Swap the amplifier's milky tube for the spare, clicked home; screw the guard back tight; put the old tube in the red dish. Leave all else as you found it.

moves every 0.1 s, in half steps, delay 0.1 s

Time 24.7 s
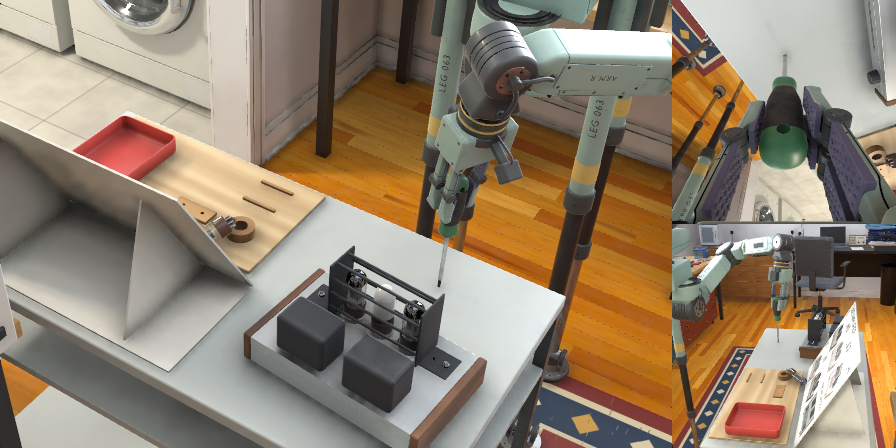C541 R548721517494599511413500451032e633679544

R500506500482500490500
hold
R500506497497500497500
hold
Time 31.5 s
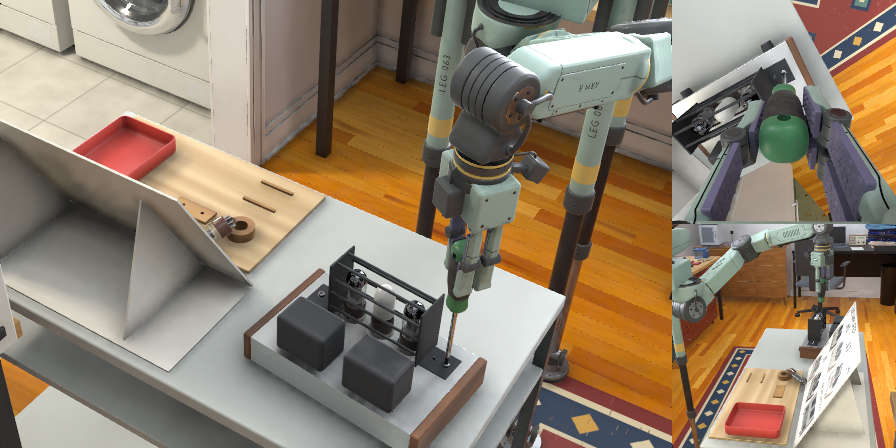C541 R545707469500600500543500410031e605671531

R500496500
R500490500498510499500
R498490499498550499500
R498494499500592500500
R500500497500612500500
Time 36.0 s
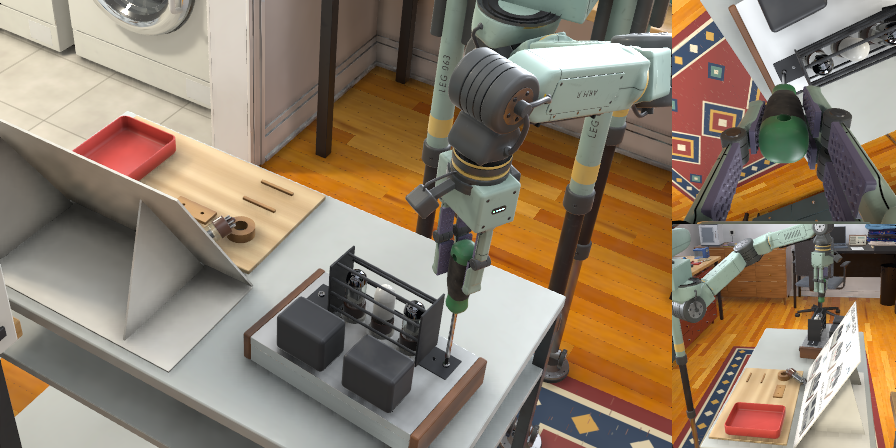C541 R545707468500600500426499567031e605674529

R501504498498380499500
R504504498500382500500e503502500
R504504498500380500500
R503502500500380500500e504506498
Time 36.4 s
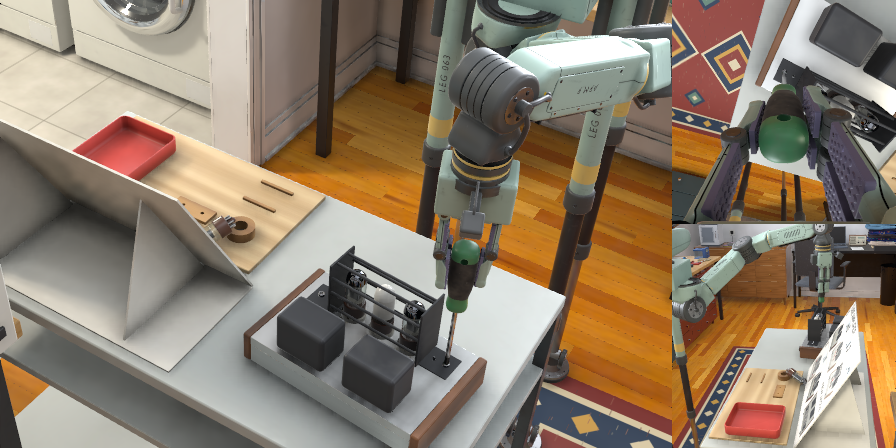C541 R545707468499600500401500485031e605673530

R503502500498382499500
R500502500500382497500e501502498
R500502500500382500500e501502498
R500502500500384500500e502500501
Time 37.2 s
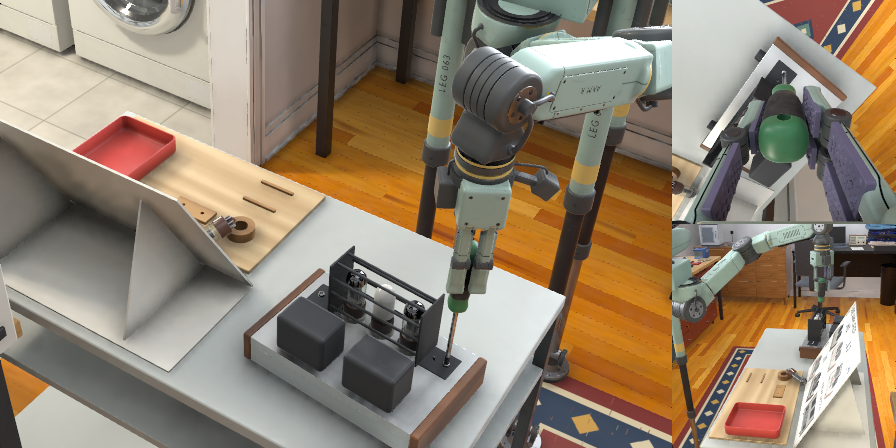C541 R546707469500600500532500405031e606671531

R501490498500482500500
R500490497498546499500
R498496499498594499500
R500500500500612500500
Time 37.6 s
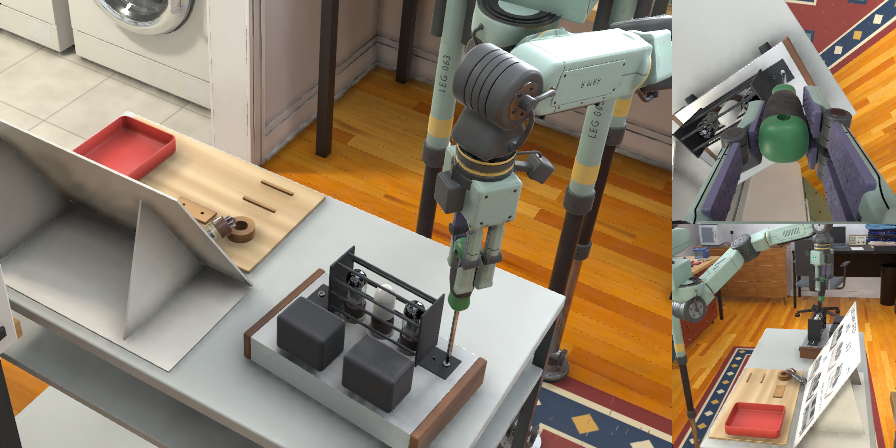C541 R546706468500600500518500402031e605672530

R501500498500616500500
R500500497500616500500
R498500499500618500500
R498500499500618500500
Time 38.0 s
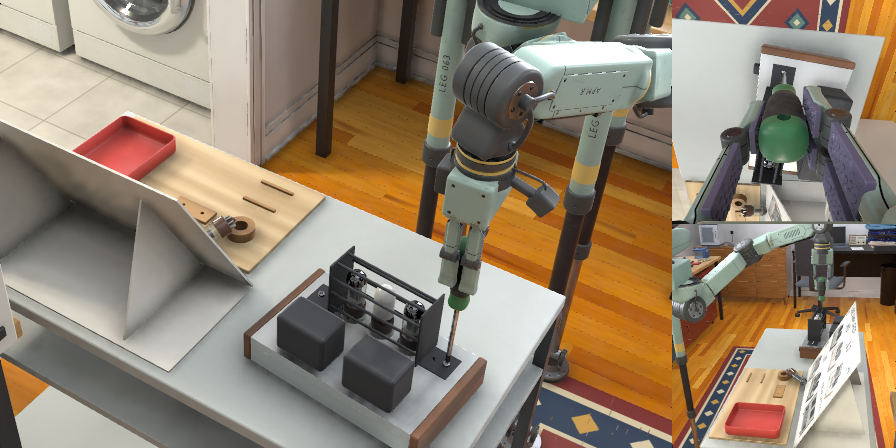C541 R546706468500600500428500431031e605677528

R498500499500616500500
R497500500498616499500
R497500500498616499500
R497498500500616500500
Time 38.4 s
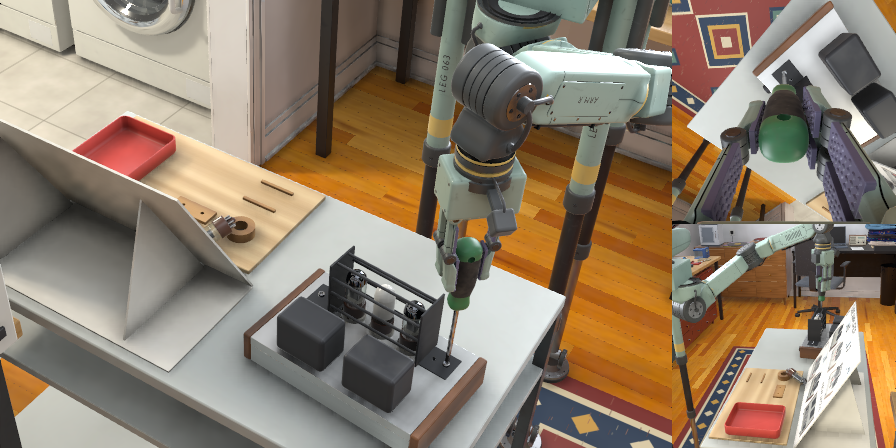C541 R545706468500600500400500499031e605681525

R497500500500620500500
R499500502500620500500
R499500502501618498500e497494503
R499500502501620498500
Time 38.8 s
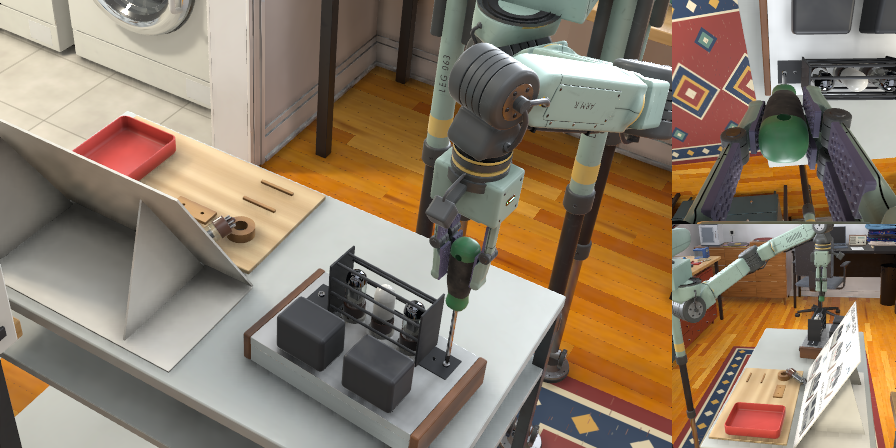C541 R545706468500600500436500577031e604682524

R499498502500618500500
R500500503499616502500e504502498
R502500501500616500500e505490507
R502500501500616500500
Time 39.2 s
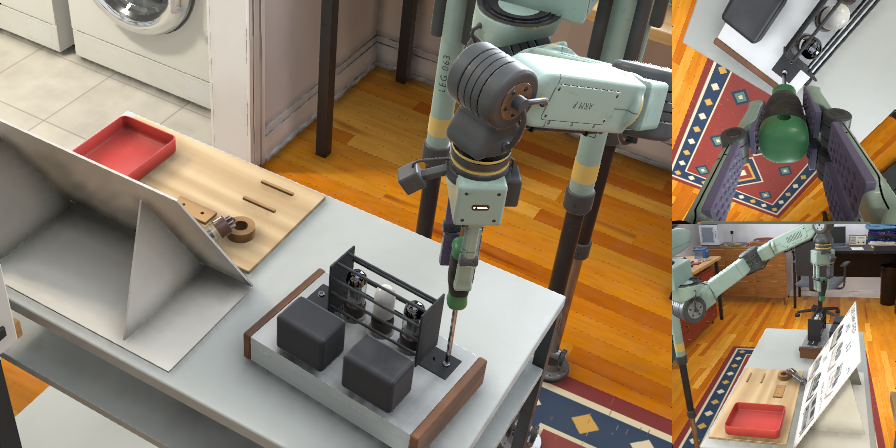C541 R545706468500600500520500598031e605682525

R502498501500616500500
R502500501500618500500e502496501
R502502501500610500500
R502506501500568500500
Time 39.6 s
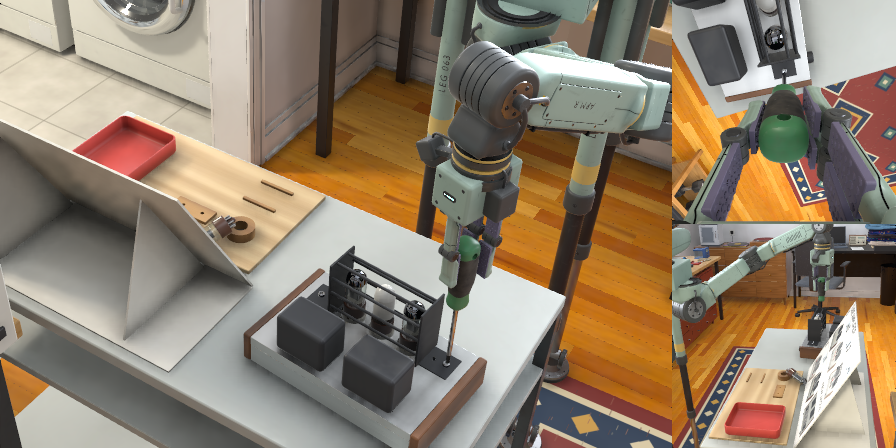C541 R545706469500600500587500548031e605683525

R500512500500526500500
R500510500
hold
hold
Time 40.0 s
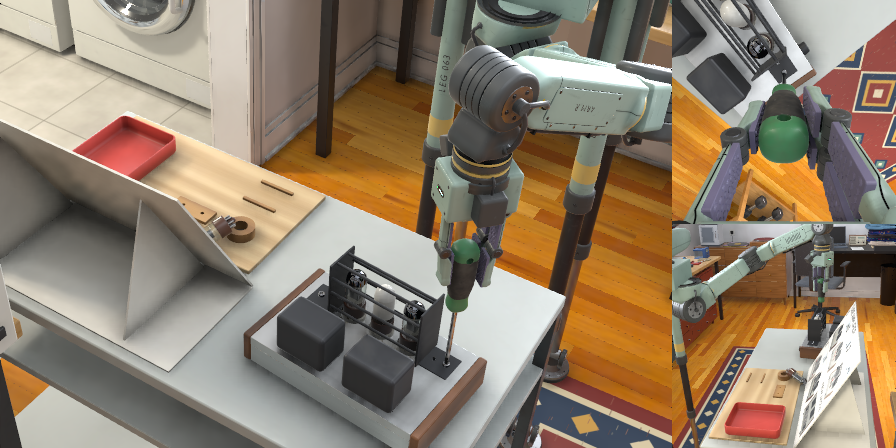C541 R545707469499600500596501529031e606684524

hold
R498504499501452498500
R498504499501402498500
R498504499500382500500
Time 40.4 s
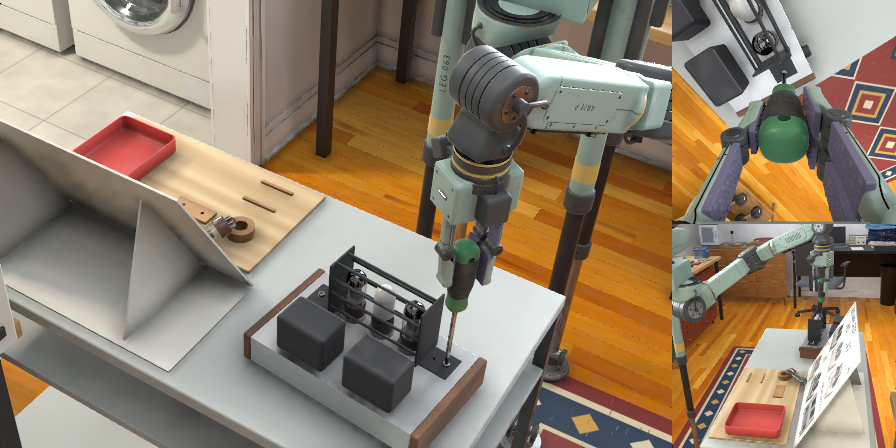C541 R545707469500600500580500560031e605682525

R500504497500380500500
R500504497500378500500
R500504497500378500500e500474513
R500504497500382500500
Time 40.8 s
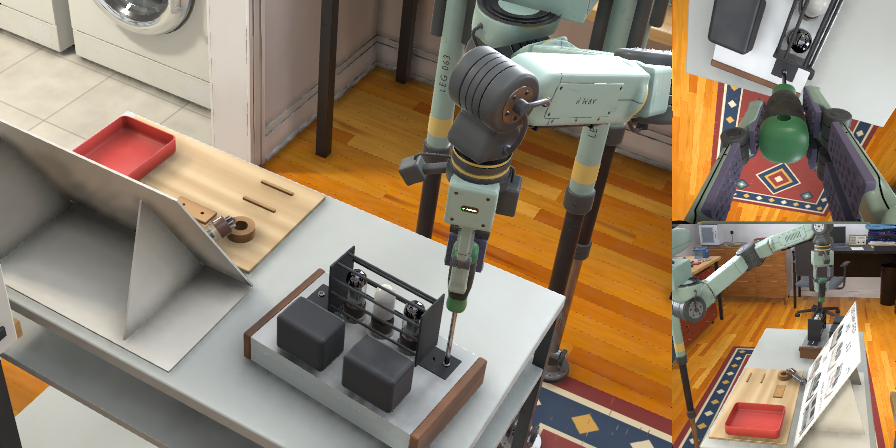C541 R545707468500600500505500600031e606678527

R500504497500380500500
R500504497500378500500
R501504496500380500500
R503504497500382500500e500496503
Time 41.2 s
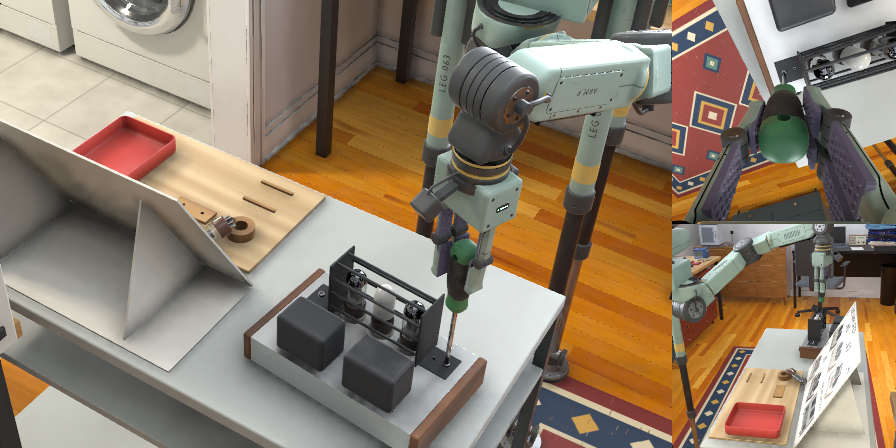C541 R545707468500600500419499558031e605673530

R501504498498380499500
R501504498498380499500e504504498
R503504500498378499500
R503502500500382500500e503502500
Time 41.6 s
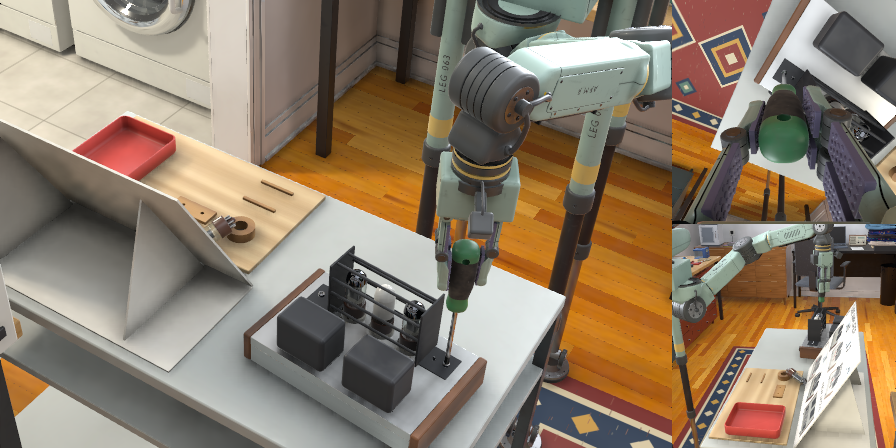C541 R545707468500600500403500475031e605673530

R503502500500380500500
R501502498500380500500e503506497
R500502500498382499500e503506497
R500502500500382497500e500502500
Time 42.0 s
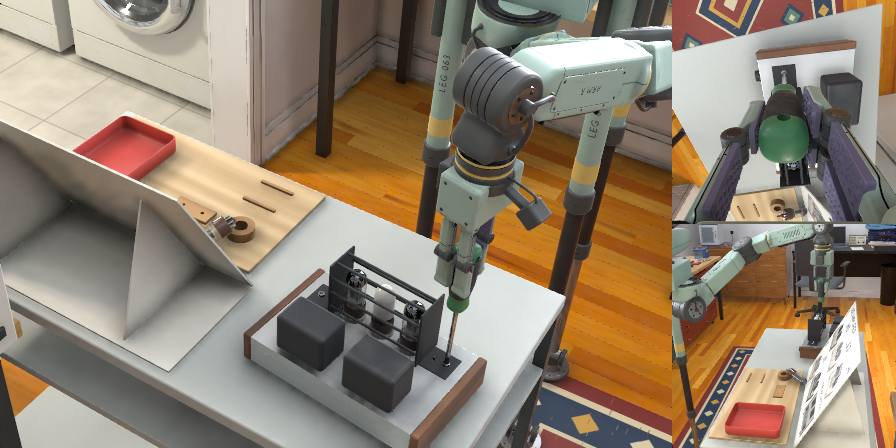C541 R546707468500600500449500414031e606674530

R502502501498380499500e502498501
R502502501498382499500
R500502500500390500500
R500496500498432499500
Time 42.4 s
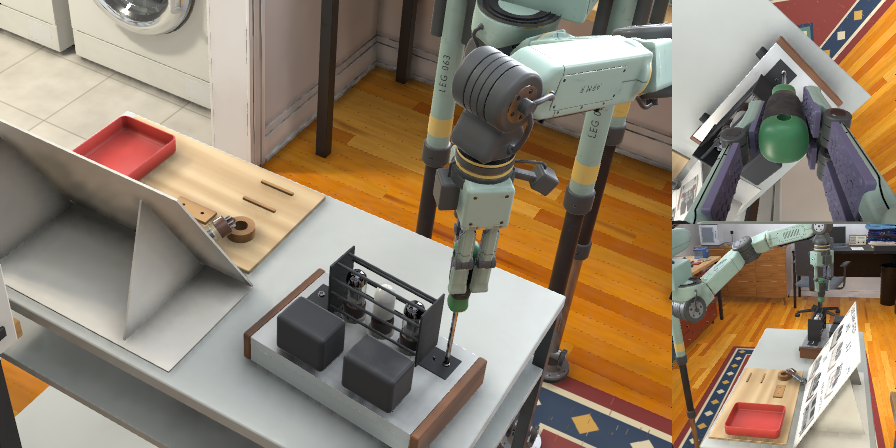C541 R546707469499600500538501408031e606672531

R500492500498484499500
R500490500498544499500
R498494499498592499500
R500498497500614500500
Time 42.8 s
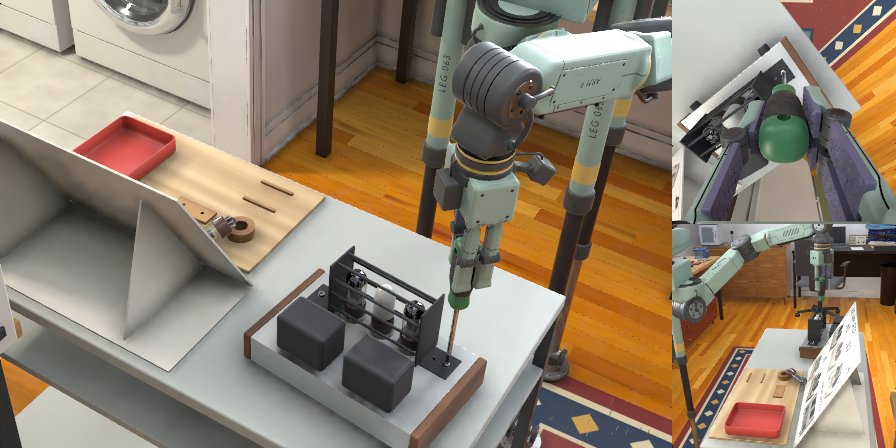C541 R546706468500600500498500400031e605672531

R500500497500618500500
R501500498500620500500
R498500499500618500500
R498500499501618498500
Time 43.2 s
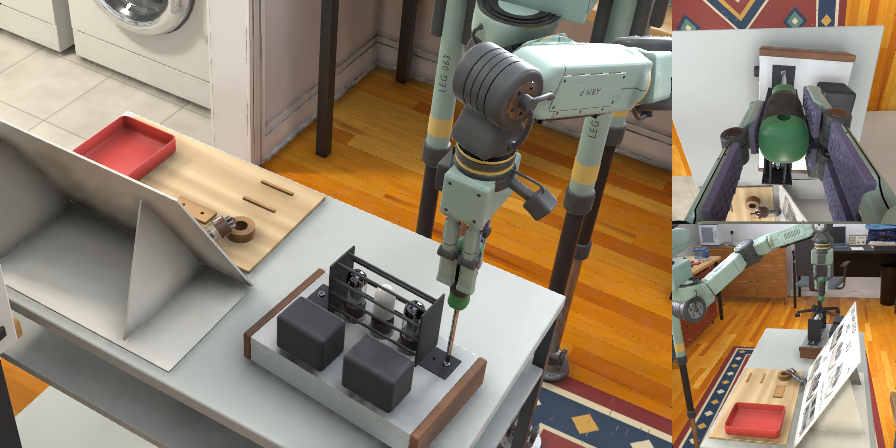C541 R546706468500600500421500438031e605677528

R498500499500618497500
R497500500500618500500
R497500500500616500500
R498500499500618500500
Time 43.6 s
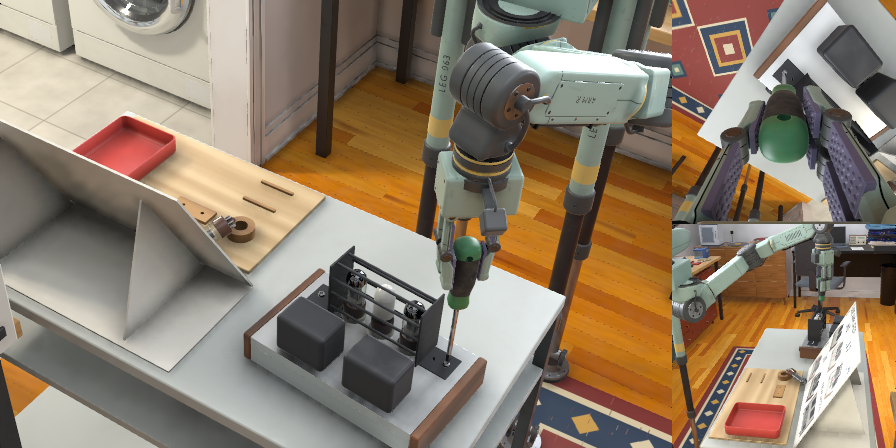C541 R545706468500600500401500511031e605681525

R497500500500616500500
R499500502500618500500
R499500502500618500500e502496501
R499500502500618500500
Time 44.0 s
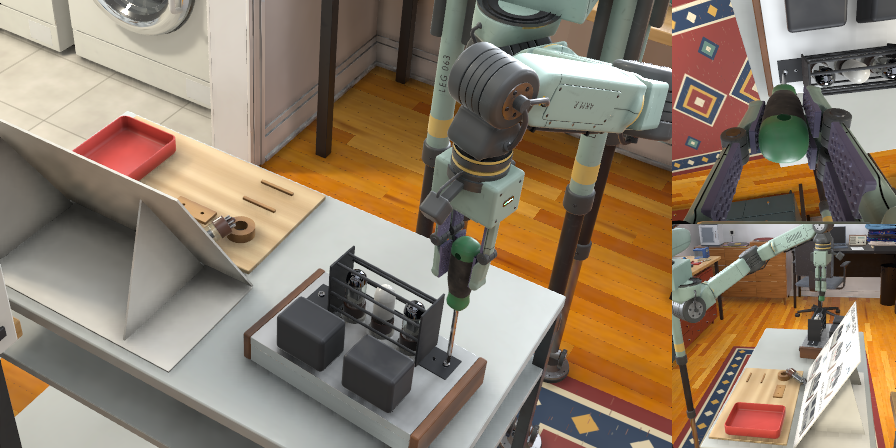C541 R545706468500600500455500590031e604683524

R500498503500616500500
R500500503500616500500e500500500
R499500502500620500500e500490506
R500498503500616500500
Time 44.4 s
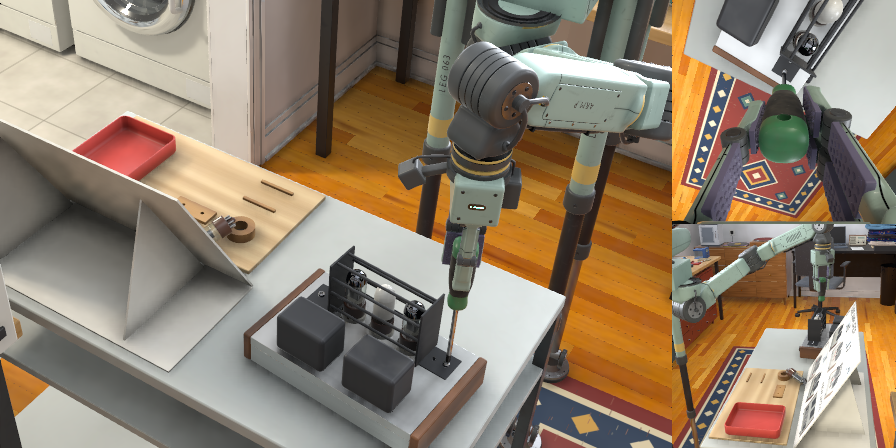C541 R545706468500600500529500596031e605682525

R502498501500620500500e501504498
R502500501500616500500e503496503
R502502501501610498500
R502506501500568500500
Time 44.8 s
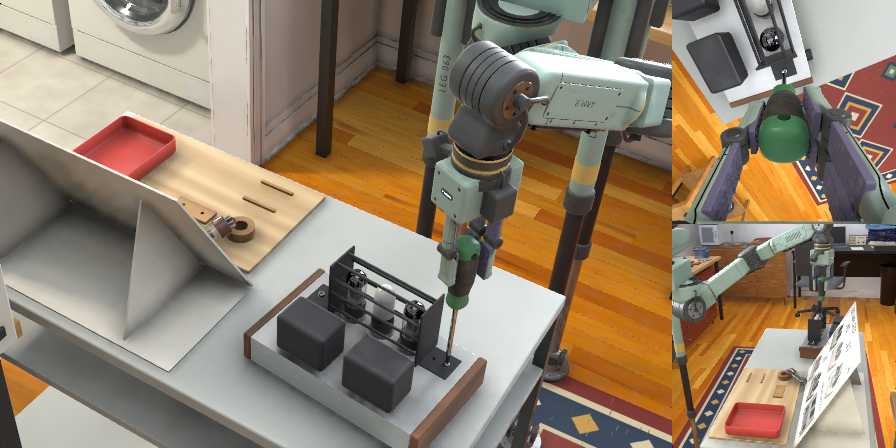C541 R545706469500600500592500540031e605683524

R500512500500526500500
R501510498
hold
hold
R498504499500450500500
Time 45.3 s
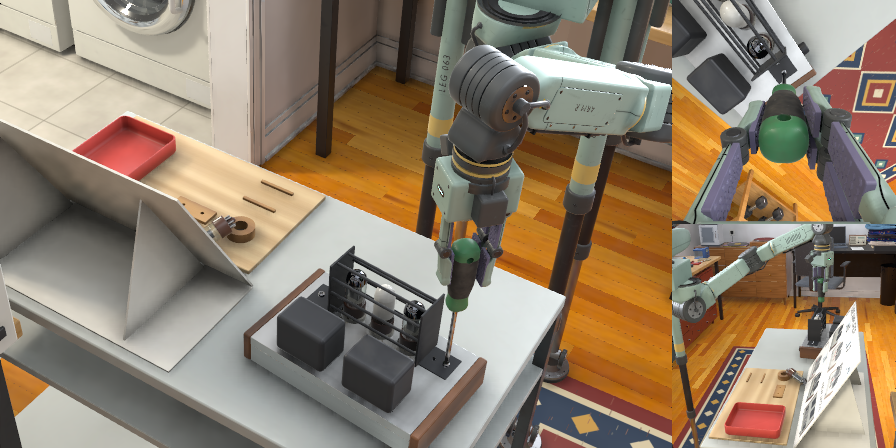C541 R545707469500600500596500529031e605684524

R498504499500400500500
R498504499500380500500
R500504497500384500500
R500504497500380500500e500474513
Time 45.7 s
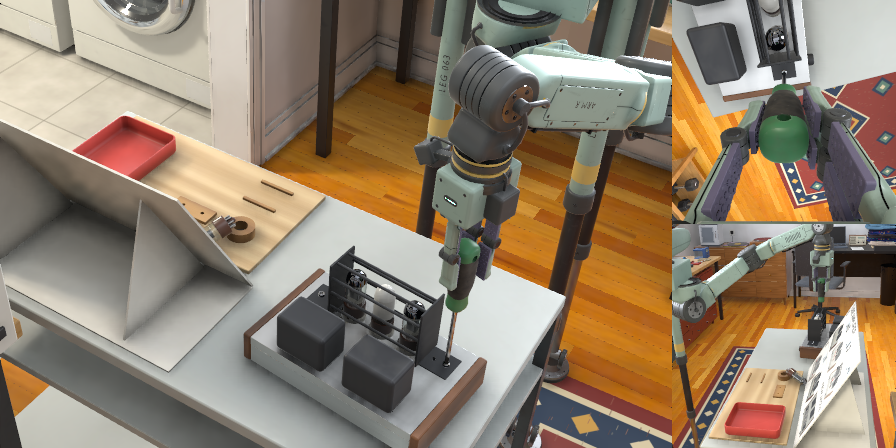C541 R545707469500600500557500582031e606681526

R500504497500378500500
R500504497500378497500
R500504497500380497500
R501504496500378500500
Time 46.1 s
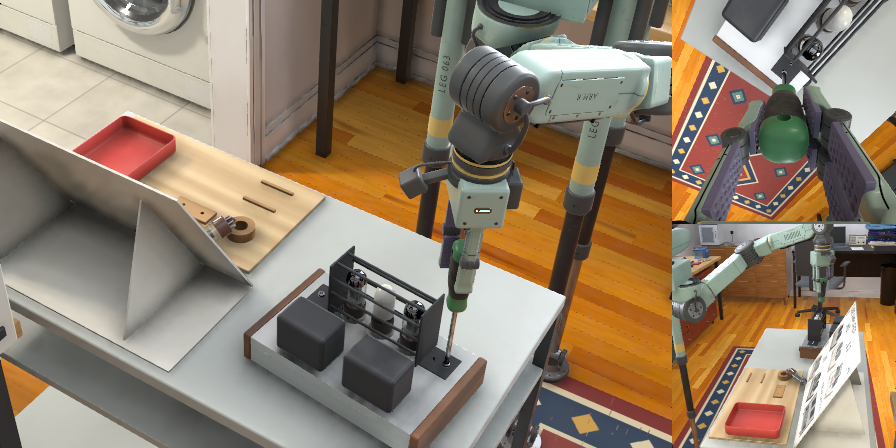C541 R545707468500600500461500592031e605675528

R503504497500380500500
R501504498498382499500e503496503
R501504498498380499500
R504504498500382500500e504504498
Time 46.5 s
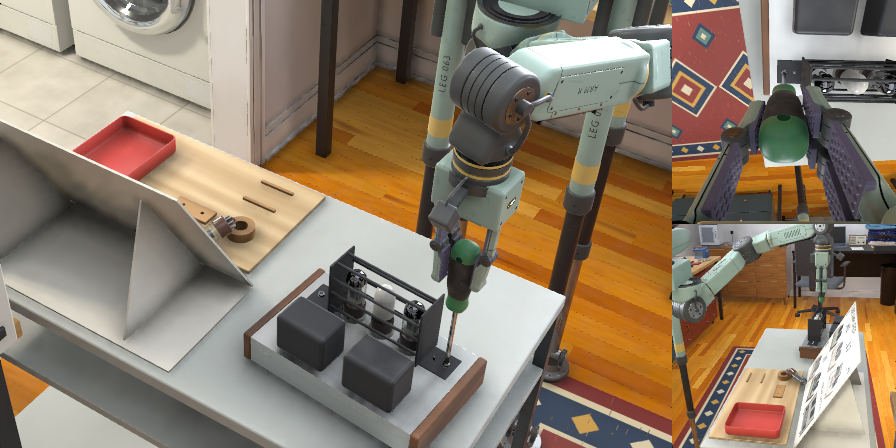C541 R545707468500600500408500539031e605673530

R504504498500380500500
R503502500498380499500e503504500
R502502501500382497500
R500502500501384498500e502500501
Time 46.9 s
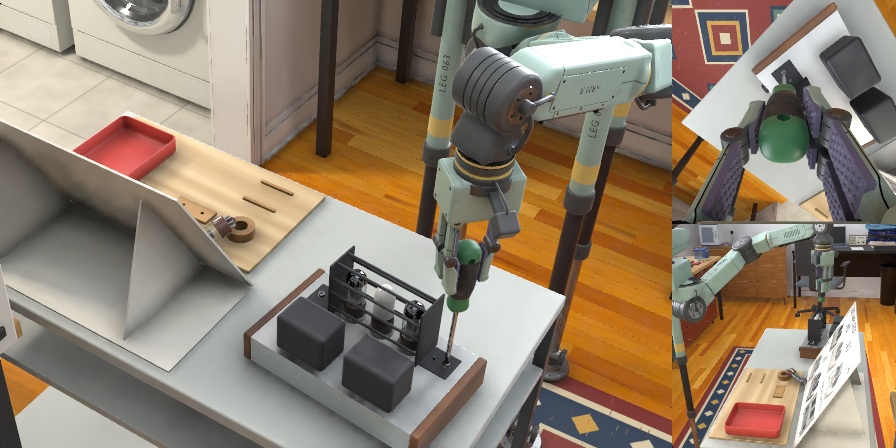C541 R545707468500600500411500454031e605673530

R502502501500380500500e504502498
R502502501498382499500
R500502500500380500500e501502498
R499502502501382498500
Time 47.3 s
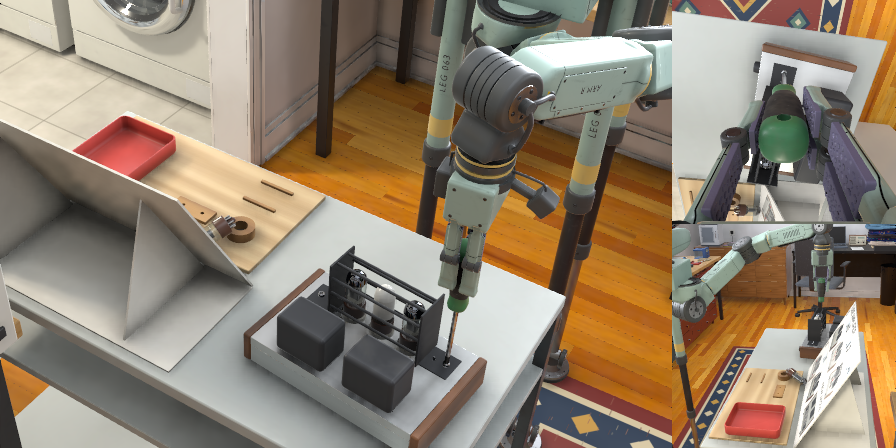C541 R546707468500600500480500402031e606673530

R499502502500390500500
R499496502498430499500
R500490500498484499500
R500490497498544499500
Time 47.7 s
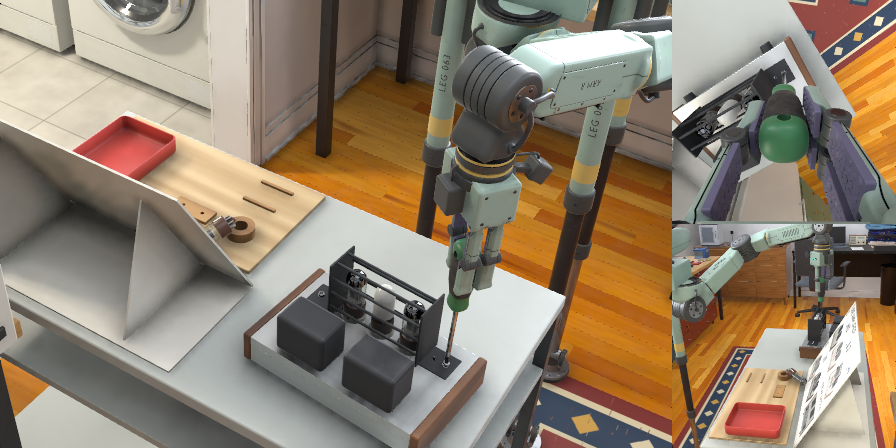C541 R546706469500600500540500408031e605670532

R501496498500594500500
R501500498500616500500
R498500499500616500500
R498498499501614498500e496528483
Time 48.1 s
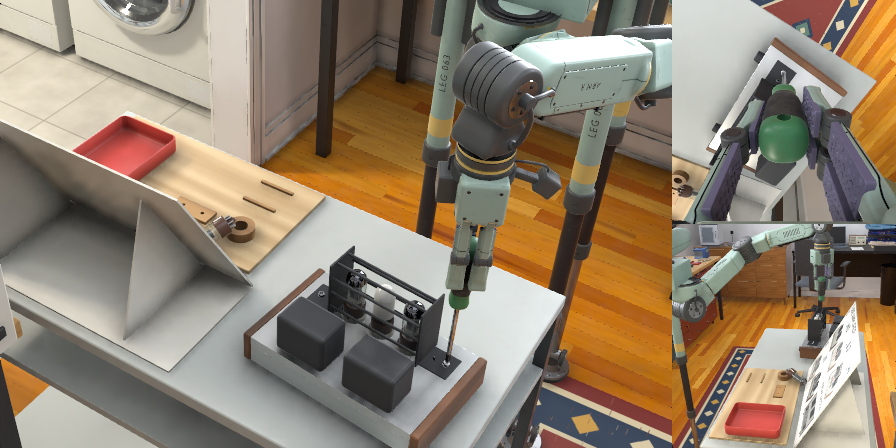C541 R546706468500600500476500403031e606674529

R498500499500620500500
R500502497500616500500e498512493
R498500499498618499500
R497498500500616500500
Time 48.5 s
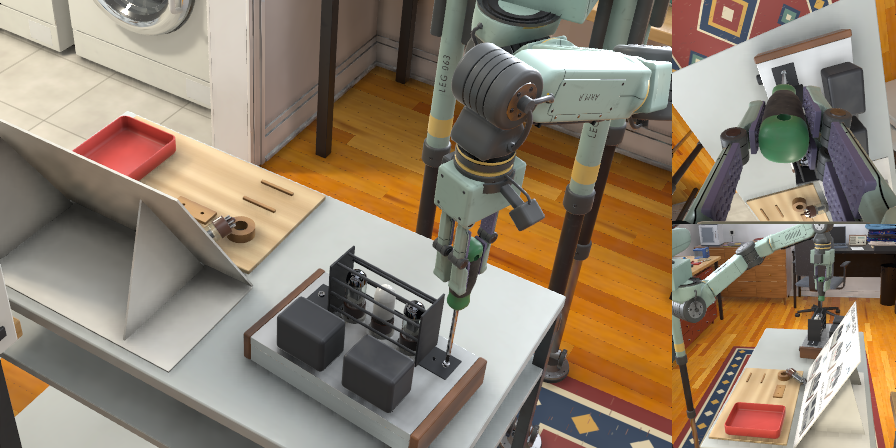C541 R546705468500600500405500468031e605679527

R497500500500618500500
R498500499500618500500
R499500502500616500500
R499500502500616500500
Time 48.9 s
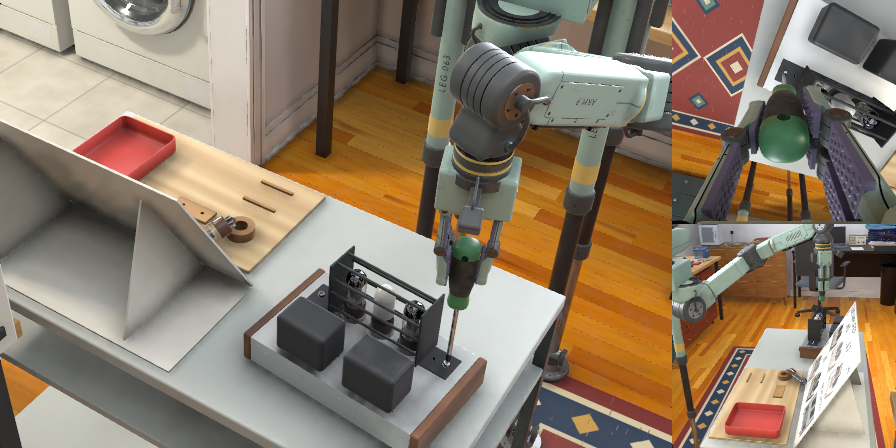C541 R545705468500600500409500542031e604682525

R499500502500618500500e499496502
R499500502500616500500
R499498502500620500500
R499500502500618500500e502498501
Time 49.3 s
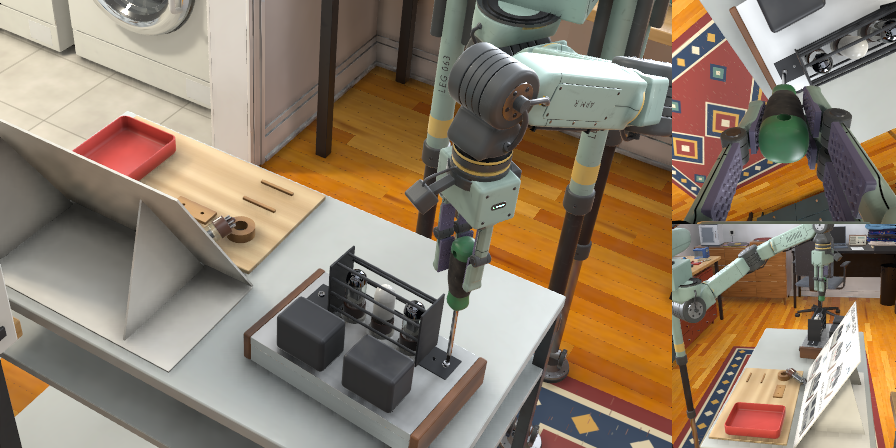C541 R545706468500600500474500597031e604683524

R499500502500620500500
R500498503500620500500e503502500
R502500501500618500500
R502500501500616500500e503492505
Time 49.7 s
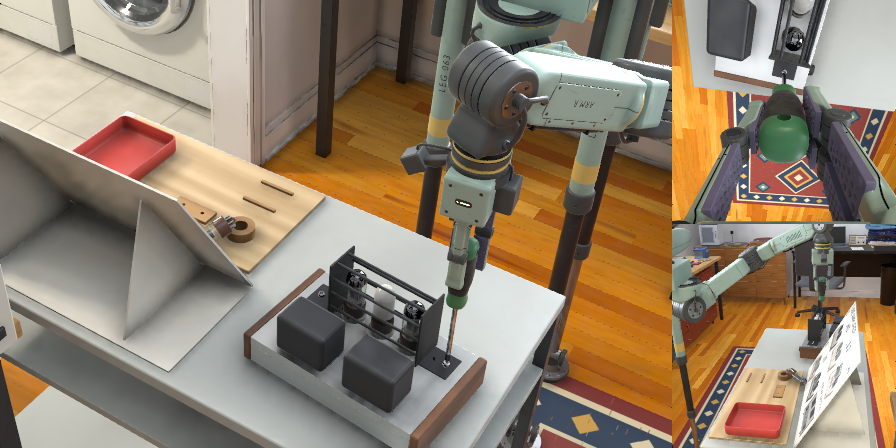C541 R545705469500600500559500580031e605683524

R502502501500610500500
R502504501500568500500
R500512500500522500500
hold
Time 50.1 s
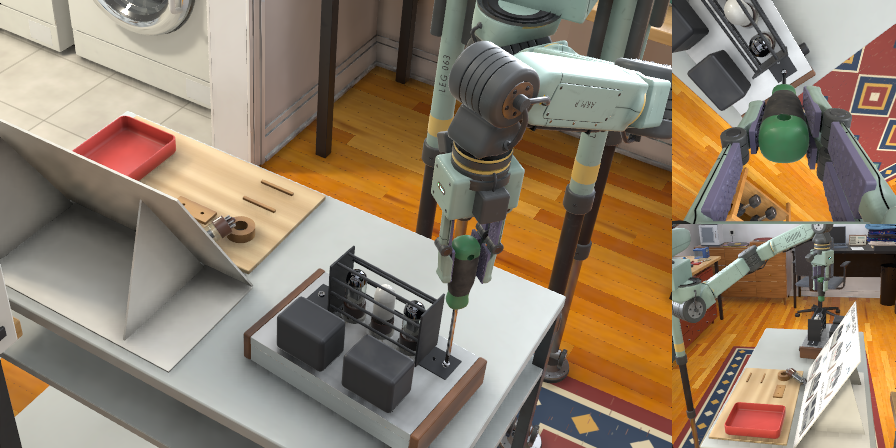C541 R545707469500600500596500530031e605683524

R500504500
hold
hold
R501504498500452500500
R500504497500402500500
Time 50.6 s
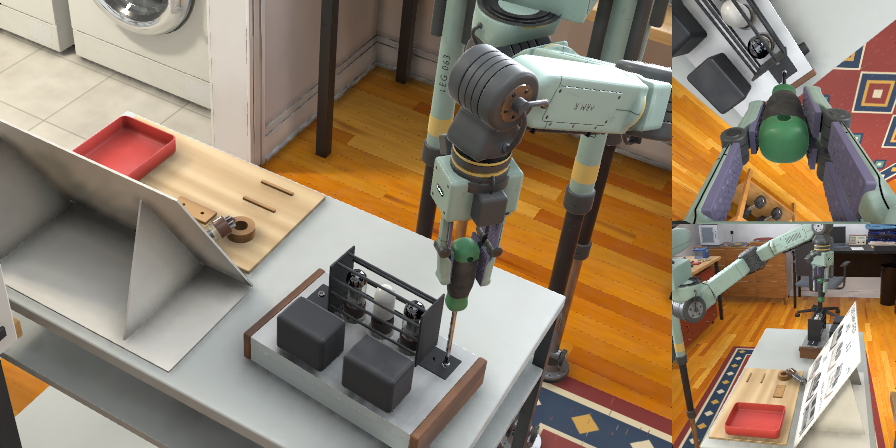C541 R545707469500600500591500542031e606683525

R500504497500382500500
R500504497501382498500
R500504497501380498500
R500504497498382499500
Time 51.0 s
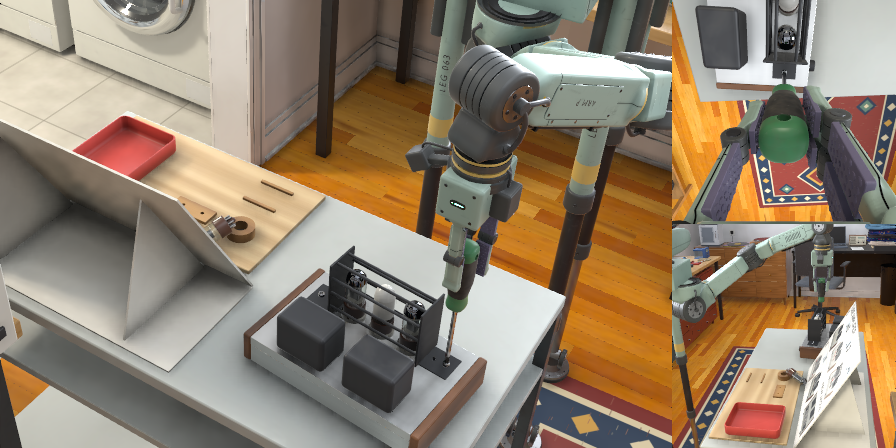C541 R545707468499600500538500593031e605679526

R500504497498378499500
R500504497500380500500
R501504496500380500500
R501504498500382500500
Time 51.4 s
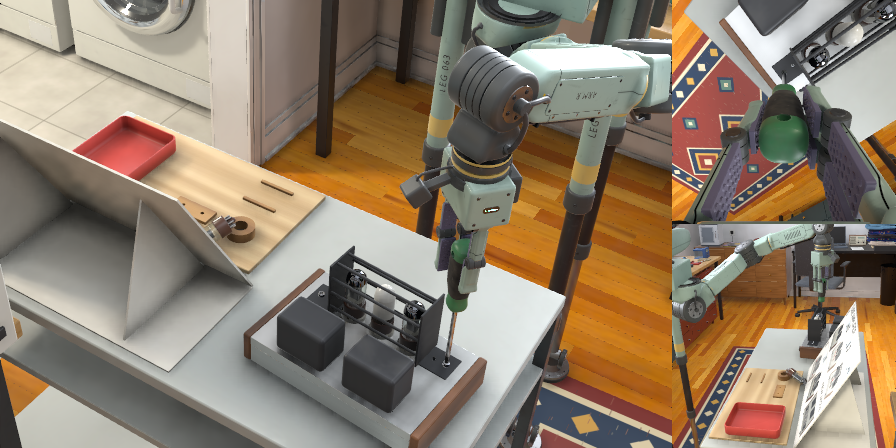C541 R545707468500600500452500587031e605675529

R501504498498380499500e502490507
R501504498498380499500
R503504497500380500500e502500501
R504502498500380500500e503502500
